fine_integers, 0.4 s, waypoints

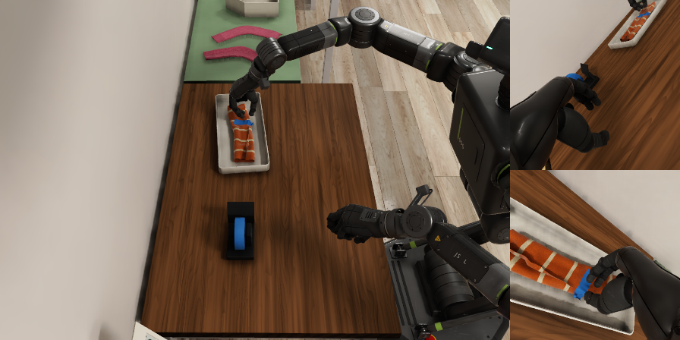R 666 -314 61, -15 2 -99, 98 -11 -15, 13, tips 15 33 125, 24 61 125, 6 61 125, -10 40 66, -22 39 59. L 442 185 103, 22 -15 -96, -83 50 -27, 43, tips 15 -18 124, 24 -75 125, 6 -76 125, -10 -40 66, -22 -39 59. Base. Camera 683 863 1078, -2 -68 -74, -100 5 -1
66588,-31432,6110,-22521,-20242,1495,1257,1522,3316,12459,2377,6060,12520,608,6086,12509,-1005,3996,6615,-2183,3942,5909,44154,18549,10261,-14752,26152,-3679,4326,1514,-1751,12431,2364,-7535,12512,606,-7619,12499,-1001,-4040,6629,-2158,-3940,5925,0,0,0

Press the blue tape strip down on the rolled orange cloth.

66626,-31517,3648,-22369,-20103,1781,1255,1527,3331,12490,2375,6068,12519,606,6095,12507,-1009,3989,6645,-2166,3943,5891,44156,18544,10259,-14751,26154,-3691,4345,1581,-1783,12431,2366,-7522,12512,608,-7542,12500,-928,-4046,6589,-2096,-3957,5833,23,-3,0
